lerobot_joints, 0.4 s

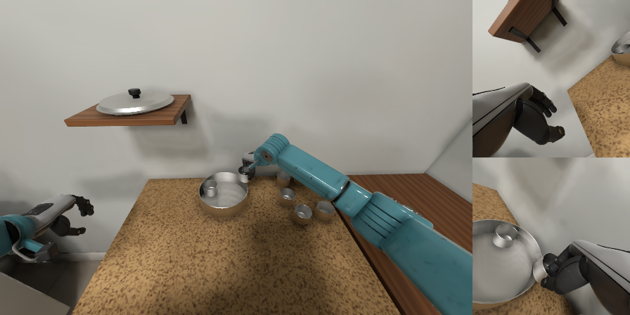R joints 74 17 -59 73 41 -65 28, 668 -77 887, 5 2 -100, 94 33 5, 1, tips 15 36 125, 20 49 125, 4 54 125. L joints 54 96 -62 137 23 -49 80, 459 388 932, 30 4 -95, -95 -12 -30, 31, tips 15 -24 124, 21 -70 126, 4 -70 125. Torso joints 254. Base. Head -3 35. Camera 178 -4 1325, 81 -4 -58, -5 -100 0
{"right_j1.pos": 73.6, "right_j2.pos": 17.4, "right_j3.pos": -59.3, "right_j4.pos": 72.6, "right_j5.pos": 41.1, "right_j6.pos": -65.4, "right_j7.pos": 28.0, "right_grip.pos": 1, "right_thumb_x.pos": 14.9, "right_thumb_y.pos": 36.0, "right_thumb_z.pos": 124.7, "right_index_x.pos": 20.4, "right_index_y.pos": 49.5, "right_index_z.pos": 125.2, "right_middle_x.pos": 4.0, "right_middle_y.pos": 54.4, "right_middle_z.pos": 124.9, "left_j1.pos": 53.7, "left_j2.pos": 96.5, "left_j3.pos": -62.1, "left_j4.pos": 136.6, "left_j5.pos": 23.4, "left_j6.pos": -48.7, "left_j7.pos": 79.7, "left_grip.pos": 32, "left_thumb_x.pos": 15.0, "left_thumb_y.pos": -23.9, "left_thumb_z.pos": 124.4, "left_index_x.pos": 20.7, "left_index_y.pos": -69.8, "left_index_z.pos": 125.8, "left_middle_x.pos": 4.4, "left_middle_y.pos": -69.6, "left_middle_z.pos": 125.4, "t1.pos": 254.0, "forward.pos": 0.0, "left.pos": 0.0, "turn_left.pos": 0.0, "pan.pos": -2.8, "tilt.pos": 35.4}

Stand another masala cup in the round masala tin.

{"right_j1.pos": 76.9, "right_j2.pos": 8.1, "right_j3.pos": -60.1, "right_j4.pos": 60.6, "right_j5.pos": 43.1, "right_j6.pos": -63.8, "right_j7.pos": 22.3, "right_grip.pos": 0, "right_thumb_x.pos": 16.5, "right_thumb_y.pos": 46.5, "right_thumb_z.pos": 121.6, "right_index_x.pos": 20.3, "right_index_y.pos": 48.9, "right_index_z.pos": 124.0, "right_middle_x.pos": 4.1, "right_middle_y.pos": 52.2, "right_middle_z.pos": 123.9, "left_j1.pos": 53.7, "left_j2.pos": 96.5, "left_j3.pos": -62.2, "left_j4.pos": 136.6, "left_j5.pos": 23.3, "left_j6.pos": -48.6, "left_j7.pos": 79.7, "left_grip.pos": 32, "left_thumb_x.pos": 14.9, "left_thumb_y.pos": -23.9, "left_thumb_z.pos": 124.3, "left_index_x.pos": 20.7, "left_index_y.pos": -69.0, "left_index_z.pos": 125.8, "left_middle_x.pos": 4.4, "left_middle_y.pos": -68.8, "left_middle_z.pos": 125.3, "t1.pos": 254.0, "forward.pos": 0.0, "left.pos": 0.0, "turn_left.pos": 0.0, "pan.pos": -2.8, "tilt.pos": 35.3}
